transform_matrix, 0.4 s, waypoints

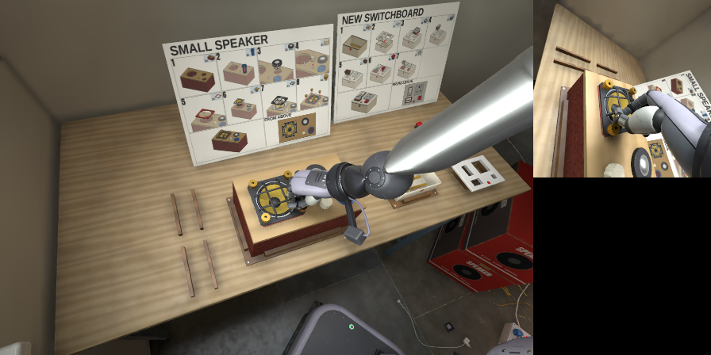R 460 -105 142, 0 0 -100, 99 15 0, 0, tips 23 51 95, 15 40 101, 5 38 53, -9 36 47. Base. Camera 416 149 630, 23 -47 -85, -82 -57 9
matrix: -0.154 0.988 0.003 0.460 0.988 0.154 0.000 -0.105 0.000 0.003 -1.000 0.142; gripper: 0.000; thumb: 0.023 0.051 0.095; index: 0.015 0.040 0.101; middle: 0.005 0.038 0.053; ring: -0.009 0.036 0.047
base: 0.000 0.000 0.000

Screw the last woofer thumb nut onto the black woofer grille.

matrix: -0.158 0.987 -0.005 0.457 0.987 0.158 0.000 -0.107 0.001 -0.005 -1.000 0.142; thumb: 0.015 0.034 0.104; index: 0.013 0.046 0.101; middle: 0.005 0.039 0.051; ring: -0.009 0.037 0.045
